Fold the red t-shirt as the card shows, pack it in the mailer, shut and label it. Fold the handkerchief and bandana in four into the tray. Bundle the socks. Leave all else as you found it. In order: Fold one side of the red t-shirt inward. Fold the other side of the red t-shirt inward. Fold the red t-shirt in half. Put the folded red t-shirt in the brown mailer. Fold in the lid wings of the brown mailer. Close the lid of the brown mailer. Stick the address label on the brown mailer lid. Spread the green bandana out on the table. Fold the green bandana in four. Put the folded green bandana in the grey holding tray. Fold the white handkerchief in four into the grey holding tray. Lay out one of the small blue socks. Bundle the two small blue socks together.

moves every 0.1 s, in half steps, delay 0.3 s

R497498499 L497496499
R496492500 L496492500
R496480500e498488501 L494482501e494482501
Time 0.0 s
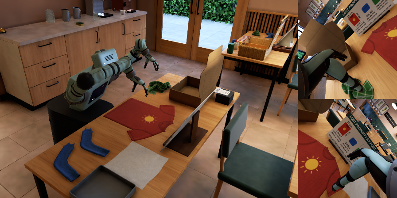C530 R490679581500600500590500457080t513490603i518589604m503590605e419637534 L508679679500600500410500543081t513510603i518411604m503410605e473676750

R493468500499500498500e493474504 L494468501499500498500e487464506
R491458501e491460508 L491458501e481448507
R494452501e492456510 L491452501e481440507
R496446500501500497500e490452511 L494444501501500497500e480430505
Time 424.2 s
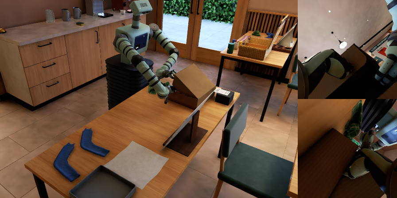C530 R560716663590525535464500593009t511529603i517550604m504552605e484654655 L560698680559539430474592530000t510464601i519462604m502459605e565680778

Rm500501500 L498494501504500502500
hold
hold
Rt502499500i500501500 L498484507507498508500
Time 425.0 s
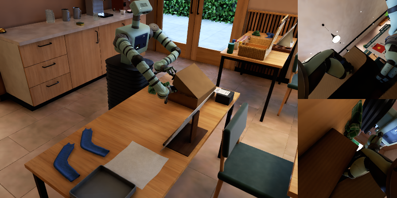C530 R560716663590525535464500593011t511528604i517552605m504553605e484654654 L556694684555557439462582542000t510464601i519462604m502458605e568678781

L491468508519490518500
L494480505512494511500m499501500
hold
Lm500501499
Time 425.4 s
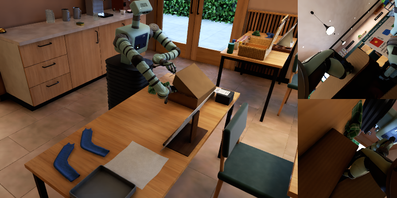C530 R560716663590525535464500593011t511528604i517552605m504553605e484654654 L554687686549573452447569550000t510464601i519462604m503458606e566678778

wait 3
L500498500
hold
Lm500501500
hold
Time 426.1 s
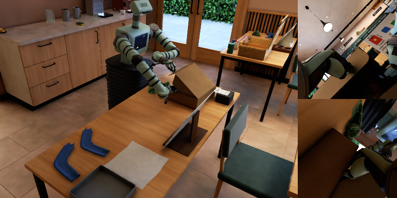C530 R560716663590525535464500593011t511528604i517552605m504553605e484654654 L553687686548574453446567551000t510464601i519461604m503458605e565679778

hold
L504496499503498503500t501502501i501496502m500499500
L509490495505496506500t500512502i502488503m499490501
L515484490508496509500t500522502i501478503m500479502
L519478486510494512500t500523501i500478501m501480500
L522476486512492514500t501517500i499484499m501486498
L521478487510494512500t502509500i498492498m501493498
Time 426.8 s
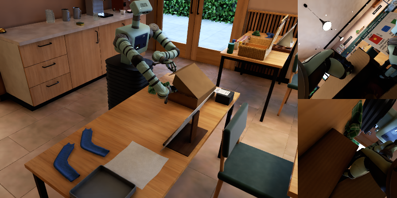C530 R560716663590525535464500593011t511528604i517552605m504553605e484654654 L555686686547577457443564552004t510470602i521454606m502453606e565678776

L515482490508494509500t501502501e498480483
L510486494505496506500m500499500e500484487
hold
L501496502t501499500
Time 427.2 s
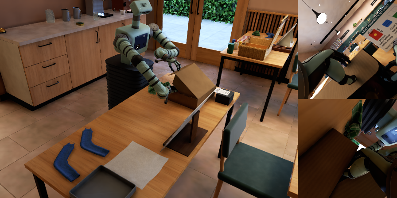C530 R560716663590525535464500593011t511528604i517552605m504553605e484654654 L559682682541585466435553554041t512489603i519435606m503435605e563675772

L501498502500500500500
Lt501499501i499500500
hold
hold
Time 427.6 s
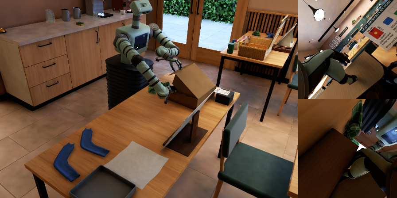C530 R560716663590525535464500593011t511528604i517552605m504553605e484654655 L560680682540586468433551554041t512488604i519434606m503434605e563674771

L501498502t500499500
L504502499
L507504496
L509504495
L509504495501500502500
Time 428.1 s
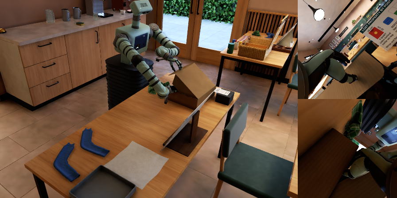C530 R560716663590525535464500593011t511528604i517552605m504553605e484654655 L560681681540586468433551554040t513487605i518434606m503434605e563674771

L507504496
L507504496
L509506495
L509506495501498502500t500498500
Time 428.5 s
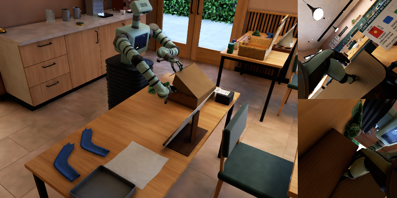C530 R560716663590525535464500593011t511528604i517552605m504553605e484654655 L562682680539586468433550554041t512488605i518434606m503434605e564673771

L509504495
L509504495503500503500t500497500
L509504495504502505500t501496500
L507504496501500504500
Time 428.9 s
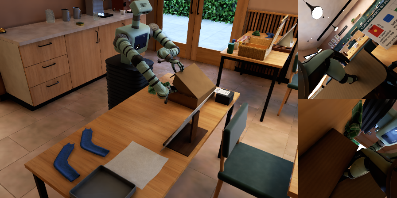C530 R560716663590525535464500593011t511528604i517552605m504553605e484654655 L564684679539587469432549554042t512489605i518434606m503434605e564673771

L509506495501500504500t501495500
L509506495504500505500
L509506495504500505500t501494499
L507506496
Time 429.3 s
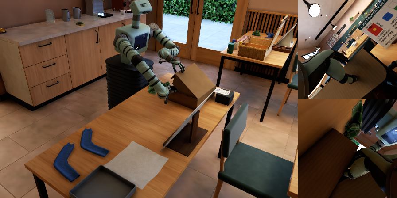C530 R560716663590525535464500593011t511528604i517552605m504553605e484654655 L565685678535589471430546556042t512489605i518434606m503434605e564672770

hold
Lt501494500
Lt501493500
Li500501500
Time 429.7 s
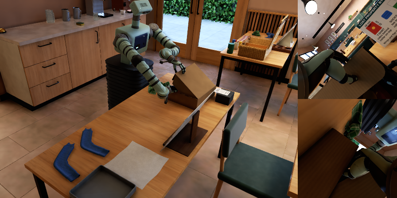C530 R560716663590525535464500593011t511528604i517552605m504553605e484654655 L566686677534590473430543556042t513489604i518434606m503434605e564671770

L503500497t500491499i500505499m500502500
L505500496t500492499
L506502498
Li500503500
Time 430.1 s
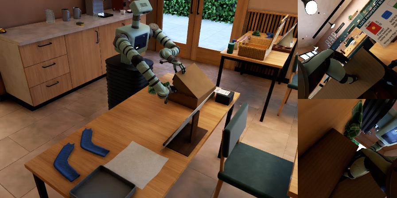C530 R560716663590525535464500593011t511528604i517552605m504553605e484654655 L566686677534590473430543556040t513488604i518435605m503435605e564671770

Li500502500
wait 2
R497500503 Lt501492499
R493494504
R475490495
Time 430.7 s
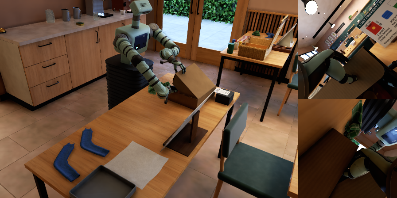C530 R560716663590525535464500593011t511528604i517552605m504553605e484654655 L567686676534590473430543556040t512488604i518436605m503435605e564671770

R454488484
R449484481499504498500i501500500
R450482479500512500500
R452480478502522499500t500499500i501501500
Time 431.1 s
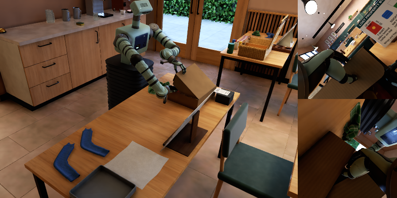C530 R555715661591524535464500593012t513527604i517552605m504553605e480651651 L567686676534590473430543556039t513487604i518436605m503435605e564671770

R456480480500528497500
R475486490500518500500
L500498503
hold
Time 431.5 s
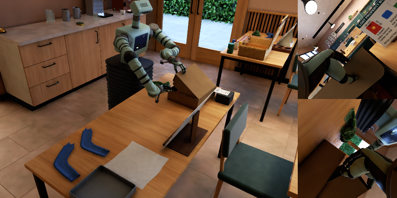C530 R544711656595523520479500598013t513527604i518553605m504553605e467642646 L567686676534590473430543556040t513487604i518435605m503434605e564671770

R500496503500500500500
L498500504499500498500
L497504505497500497500
R500498503 L495508507496500495500
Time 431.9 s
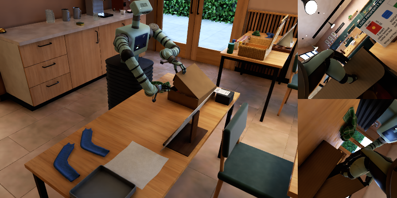C530 R544711655596524518482500598014t513526604i518553605m504553605e466641646 L567686676534590473430543556040t513487604i518435605m503434605e564671770

L495510507496500495500
L497510505496500495500
L497510505496500495500
L497508505497500497500
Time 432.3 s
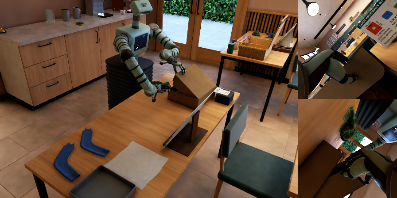C530 R544711655596524518482500598014t513526604i518553605m504553605e466641646 L566688677536589471431546555040t513487604i518435605m503434605e564673771

L497508505497500497500
L495510507496500495500
L495510507496500495500
L497508505496500495500
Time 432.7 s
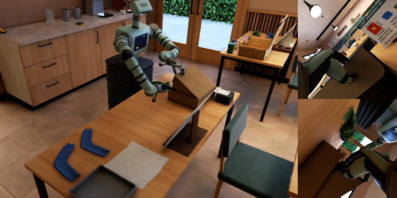C530 R544711655596524518482500598014t513526604i518553605m504553605e466641646 L565690677539587469432550554040t513487604i518435605m503434605e563674772

L497508505496500495500
L497510505496500495500
L497510505497500497500
L497510505497500497500
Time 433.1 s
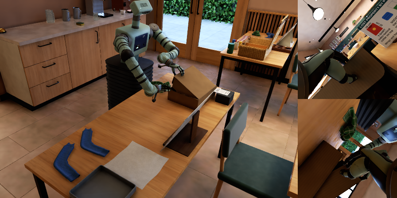C530 R544711655596524518482500598014t513526604i518553605m504553605e466641646 L565692678542584466434554553040t513487604i518435605m503434605e563676773

L497510505496500495500
L498508504496500495500t500494500i500504500m500503499
L498508504496500495500
L497510505496500495500
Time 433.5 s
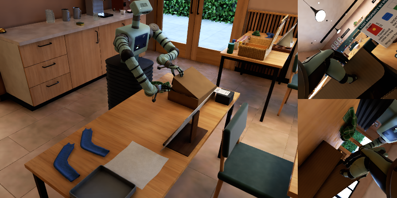C530 R544711655596524518482500598014t513526604i518553605m504553605e466641646 L564695679544582464436557552040t513487604i518435605m503434605e563678774

L497510505497500497500
L497510503497500497500e499498498
L497510503496500495500e499498498
L497508505496500495500t501493499i500505499m500503499e498504501
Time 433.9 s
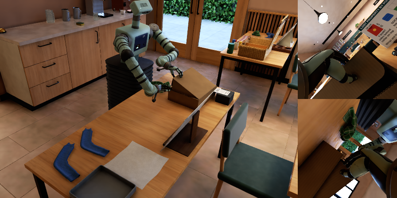C530 R544711655596524518482500598014t513526604i518553605m504553605e466641646 L563697679547580462438560550039t513487605i518435605m503435605e562680775

L497506505497500497500e500504500
Lm500503500
hold
hold
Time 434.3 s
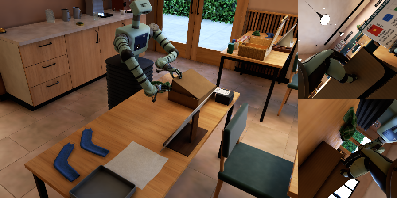C530 R544711655596524518482500598014t513526604i518553605m504553605e466641646 L563700680549578461439563549038t513487604i518436605m503435604e562680775

L500498503
L500502503499500498500t500493499
L498508504497500497500
L498510504496500495500
L498510504496500495500
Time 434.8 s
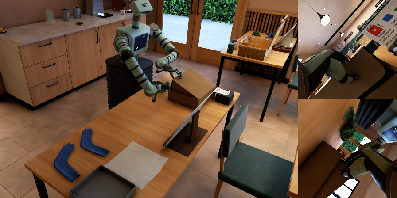C530 R544711655596524518482500598014t513526604i518553605m504553605e466641646 L562700680550577460440564548038t513486604i518436605m503436605e562680775

L497510505496500495500
L498508504496500495500
L497510503496500495500
L498510504
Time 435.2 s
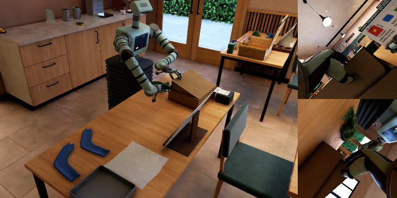C530 R544711655596524518482500598014t513526604i518553605m504553605e466641646 L562703680552574458442567546037t513486604i518436605m503436605e561682776

L498508504497500497500
L498508504496500495500
L497510503496500495500
L497510503496500495500
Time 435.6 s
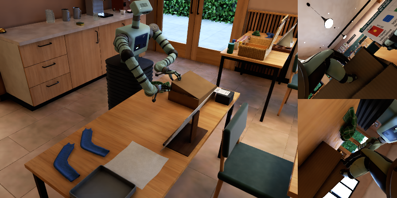C530 R544711655596524518482500598014t513526604i518553605m504553605e466641646 L562705681554572457444569545037t513486604i518436605m503436605e560683776

L498506504
L498502504499500498500
L500500503
hold
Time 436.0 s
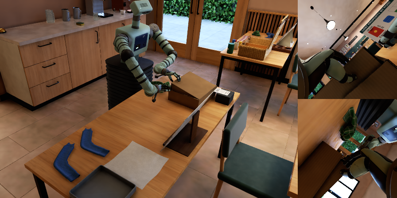C530 R544711655596524518482500598014t513526604i518553605m504553605e466641646 L561707681556569455446572543037t513486604i518436605m503436605e559685777

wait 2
L500496503504500505500
L500494503508500512500
L500494503512500516500m501504499e506488495
L500494503517500520500
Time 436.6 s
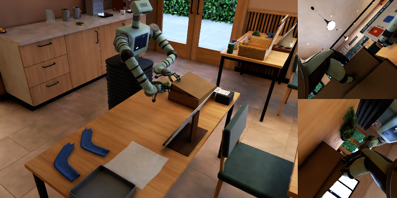C530 R544711655596524518482500598014t513526604i518553605m504553605e466641646 L561707681556569455446572544037t513486604i518436605m503436605e559685777

L500494503519498525500t500495500i499504500m500504499
L498496501521498527500i499504500m500504499
L497500503521500527500t500496500i500504500m500502500e502488490
L498502504521502527500t500496499m500502500
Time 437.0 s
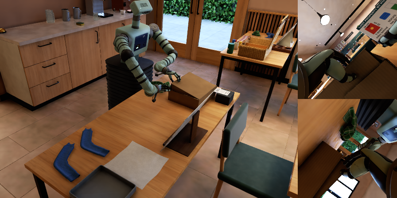C530 R544711655596524518482500598014t513526604i518553605m504553605e466641646 L561707681544583465435556551030t513481604i518439605m504438604e560683776

L500502503519500525500t500504500i501497500m500498501
L500506503518500524500
L500504503513500515500i500496500
L500500503505500506500i500499501
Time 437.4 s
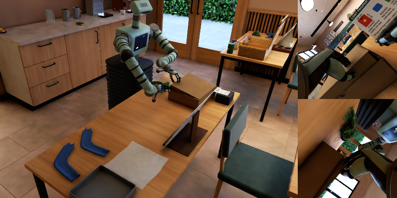C530 R544711655596524518482500598014t513526604i518553605m504553605e466641646 L560708682525595480426533559025t513478603i518441605m504439604e560681774

Lm500499501
Li500501500
L500498503501500502500
L500502503505500506500
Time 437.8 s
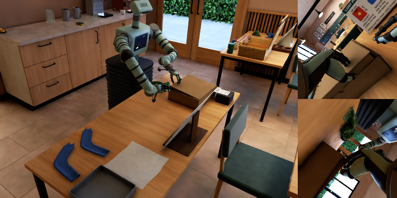C530 R544711655596524518482500598014t513526604i518553605m504553605e466641646 L560709682518597485424524561032t513483604i518437606m504438605e559681773

L500506503506500510500
L497508503506500510500m499500500
L497508503508500509500
L500508503507500508500
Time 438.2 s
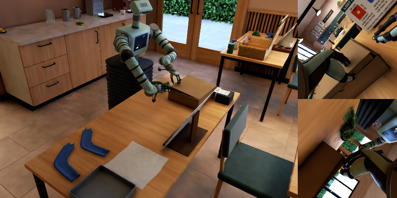C530 R544711655596524518482500598014t513526604i518553605m504553605e466641646 L560710682514598488423518561032t513483604i518438605m504437605e559681773

L500508503505500506500
L500510503505500506500
L500508503504500507500m500501500
L500506503504500507500
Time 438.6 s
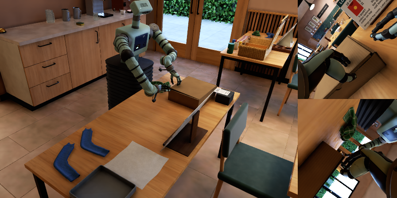C530 R544711655596524518482500598014t513526604i518553605m504553605e466641646 L559713682508599494422511562033t513483604i518438605m503437605e558681772

L500504503m501501500
hold
Lm501502500
hold
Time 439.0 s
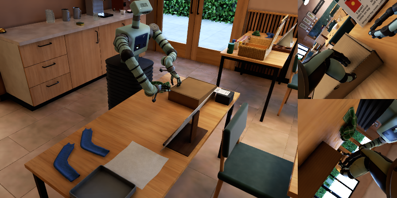C530 R544711655596524518482500598014t513526604i518553605m504553605e466641646 L559715682504600496422505562032t513483604i518438605m503437605e558680771

L500494503t500498500i500503500m500504500
L503478503504500505500t500496500i500505500m500505500
L508462506505500506500m500505500
L516464512504500505500t500497501i500504500m500504500
L528472520503500503500t500497501
L549480535t500501500i500501500m500501500e534490527
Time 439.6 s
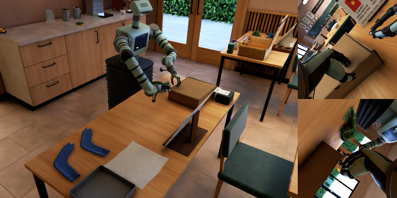C530 R544711655596524518482500598014t513526604i518553605m504553605e466641646 L560712682502600498422503562026t513480604i518442605m504442605e558679771

L566486546t500494498i500505499m500503499e542492543
L578490554t499498500i500501500m499500500e543496553
L584492557
L583494556m500499501
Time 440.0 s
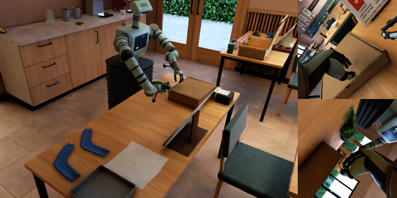C530 R544711655596524518482500598014t513526604i518553605m504553605e466641646 L568707688500600500422500562021t513478604i518444605m504445605e565678777

L581496554
L586498553
L587500554
L583502553
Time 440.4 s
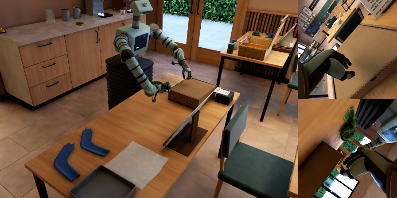C530 R544711655596524518482500598014t513526604i518553605m504553605e466641646 L587706700500600500422500562018t512476605i518446605m503445605e573677790

L572502546500500500500
L551506538
L531512529
L514524519
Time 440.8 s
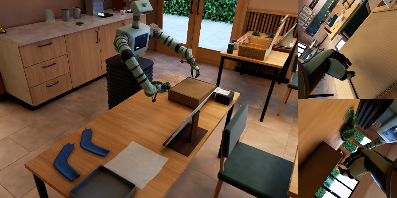C530 R544711655596524518482500598014t513526604i518553605m504553605e466641646 L606707711500600500422500563019t512476605i518446605m503445606e578675800

L506530510
L501518504
hold
hold
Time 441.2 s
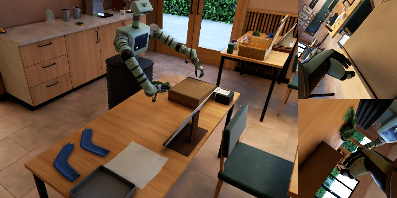C530 R544711655596524518482500598014t513526604i518553605m504553605e466641646 L612711716500600500422500563018t512476605i518446605m503445606e578677804

hold
hold
hold
L497496503
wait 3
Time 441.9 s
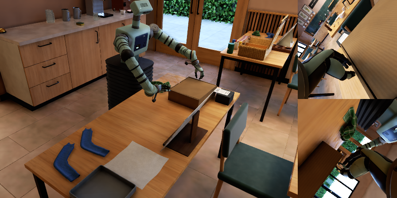C530 R544711655596524518482500598014t513526604i518553605m504553605e466641646 L612713716500600500422500562018t512476605i518446605m503445606e578677804

L497500500
L496504498
L496502498
hold
Lt501500500
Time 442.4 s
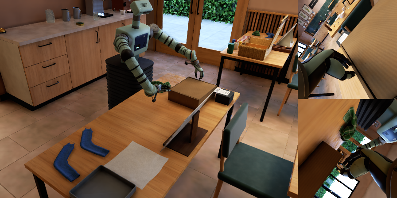C530 R544711655596524518482500598014t513526604i518553605m504553605e466641646 L612713716500600500422500562018t512476605i518446605m503445606e578677803

hold
Lt502501500
L498502501
hold
L500504503t503500500i500499500
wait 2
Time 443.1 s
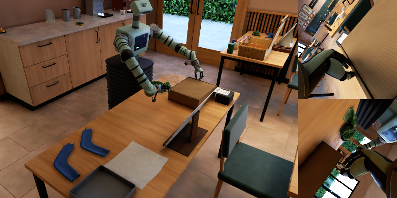C530 R544711655596524518482500598014t513526604i518553605m504553605e466641646 L612714715500600500422500563019t511476604i518445605m503445606e578677803

L498504501
L498506501
L495506504t503500500
L478504511
L458504518t504501501i499500501
L449506523
L450504522t501502501
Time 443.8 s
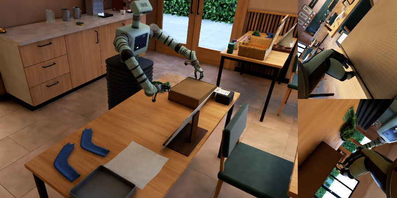C530 R544711655596524518482500598014t513526604i518553605m504553605e466641646 L610714716500600500422500562019t513476604i518443605m503445606e577678804

L469504513t500505501i500501499m500500499
L490504506t499506501
Lt498507501
Lt497508501
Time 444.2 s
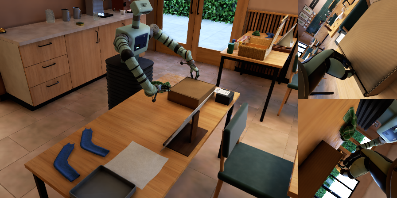C530 R544711655596524518482500598014t513526604i518553605m504553605e466641646 L601714719500600500422501562015t516473604i517444606m503445606e576681808

Lt497509502
Lt496509502
L498506504t496510502
L498508504m501501500
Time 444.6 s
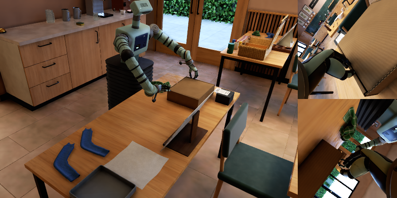C530 R544711655596524518482500598014t513526604i518553605m504553605e466641646 L601714719500600500422500562016t515473604i517445605m503445605e576681808

L494508505t497510501
L482508510t497511502
L469508513m500500501
L462508514t499511502
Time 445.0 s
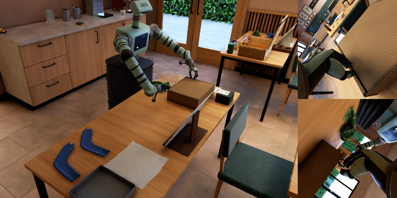C530 R544711655596524518482500598014t513526604i518553605m504553605e466641646 L600714719500600500422500562016t513474604i517445605m504445605e576682808

L461508513
L474508509
Lt502498500
Lt502493499m500501501
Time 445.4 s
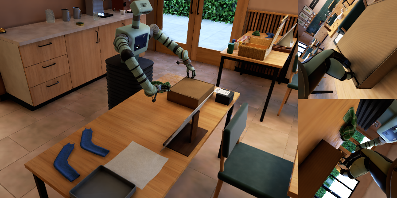C530 R544711655596524518482500598014t513526604i518553605m504553605e466641646 L593714721501600500422501562025t511482606i517445605m504445605e575684810

hold
Rt500502500i500497500m500498500 Lt501498499i500497500m500498501
R497494503503504503500t500504500i500495500m500496500 L497504505t500506499i500491500m500491501
R496492501508510506500t500504500i500495500 L498500504t500513500i500486500m500485501
